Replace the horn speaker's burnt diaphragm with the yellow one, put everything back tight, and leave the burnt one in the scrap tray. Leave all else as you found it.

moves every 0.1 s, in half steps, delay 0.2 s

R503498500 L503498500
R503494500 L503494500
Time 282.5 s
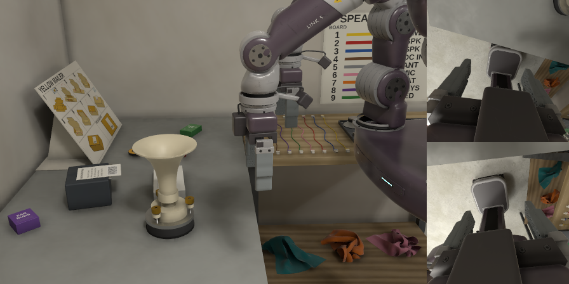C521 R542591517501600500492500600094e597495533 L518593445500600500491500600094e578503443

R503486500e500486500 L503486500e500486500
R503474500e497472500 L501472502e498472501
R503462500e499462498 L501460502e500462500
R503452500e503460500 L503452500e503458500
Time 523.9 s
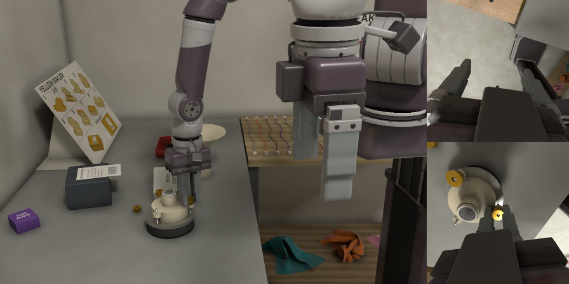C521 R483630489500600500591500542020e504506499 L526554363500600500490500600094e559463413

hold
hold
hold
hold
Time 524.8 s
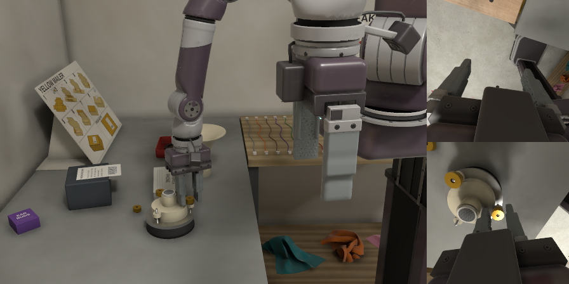C521 R483630489500600500591500541028e504506499 L526554363500600500490500600094e559464413

R501480502498482501500
R503470503500462500500
R503462503501438502500
R497466505501422502500
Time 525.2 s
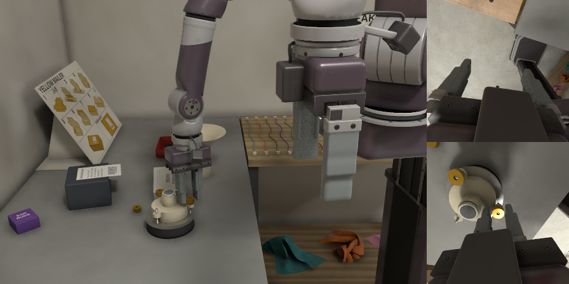C521 R483628489500600500588501547028e505504500 L526554363500600500490500600094e559464413

R488480510502412499500
R467492519502408499500
R441498532501406502500
R424500543501406502504
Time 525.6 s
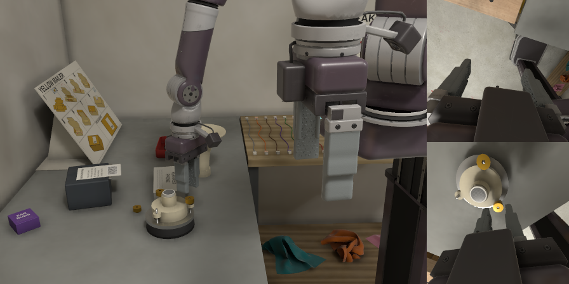C521 R482622489499600500557501582028e506499502 L526554363500600500490500600094e559464413

R414498549501406502500
R411504549501406502500
R415518548501406502500
R426540542503410503500
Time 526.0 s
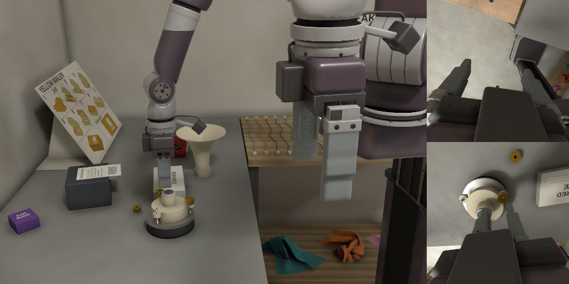C521 R466622498500600499480501598032e500503509 L526554363500600500490500600094e559464413

R447564530503414503500
R470570517503426503500
R488554507501448502500
R500532503500470503500
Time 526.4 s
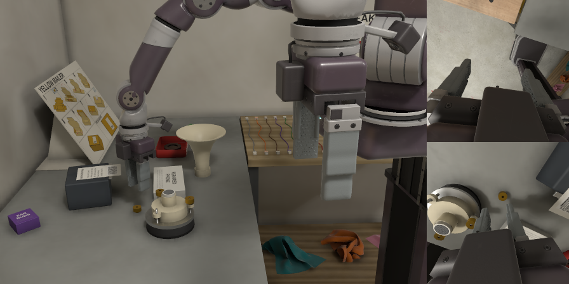C521 R450630506501600499422501563032e492517515 L526554363500600500490500600094e559463413

R503514500500488503500
hold
R501498502
hold
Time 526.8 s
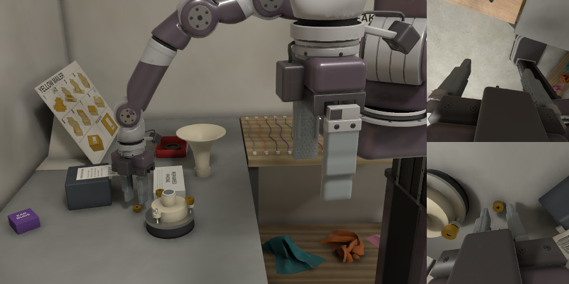C521 R448639507500600499408501540032e490526515 L526554363500600500490500600094e559463413

R501500502
R501504502
R501512502
R504520502
R504522502
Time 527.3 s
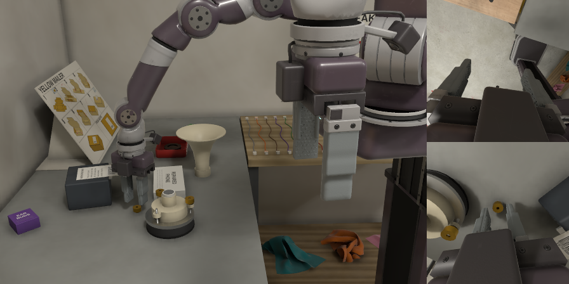C521 R448639507500600500408500540032e490526515 L526554363500600500490500600094e559463413

R501520502
R501512502
R501504502
hold
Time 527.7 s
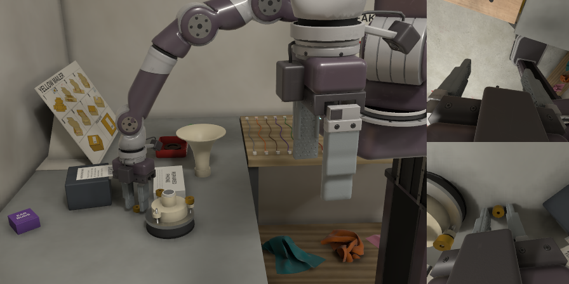C521 R448644507500600500408500540032e490530515 L526554363500600500490500600094e559463413

hold
R501498502500500500483
hold
hold
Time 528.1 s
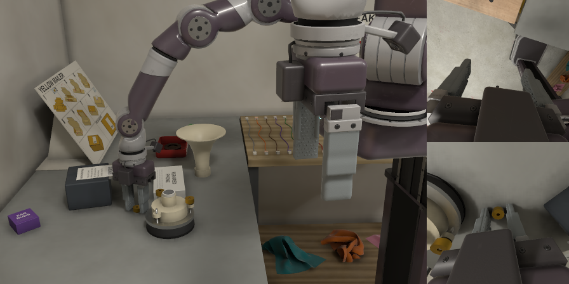C521 R448645507500600500408500540032e490531515 L526554363500600500490500600094e559463413

hold
R501496502500498500500
R503484500500486500493
R503468500501470502504
R506442495501444502500
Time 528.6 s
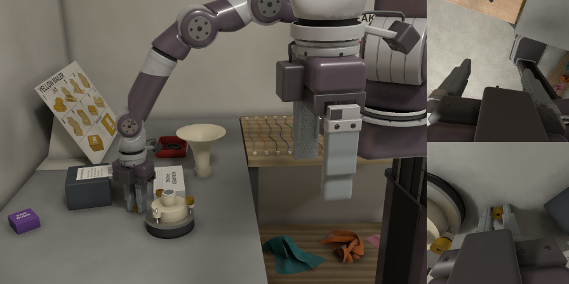C521 R448645507500600500408500540021e489531515 L526554363500600500490500600094e559463413

R513420484500420500500
R525414464502404499500
R537424447502396499500
R544450433502394499500
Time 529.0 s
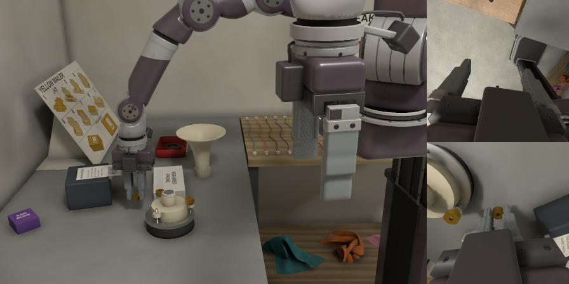C521 R449633505499600500400499500021e491520514 L526554363500600500490500600094e559463413

R546474427502394499500
R545492425502394499500
R543498429500394497500
R536498445499398498500
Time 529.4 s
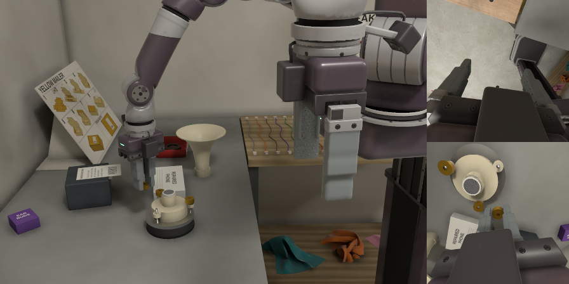C521 R458622491499600500431500428021e498508505 L526554363500600500490500600094e559464413

R525498464498406501500
R515500483500428500500
R505498496500456500500
R501498502500478500500
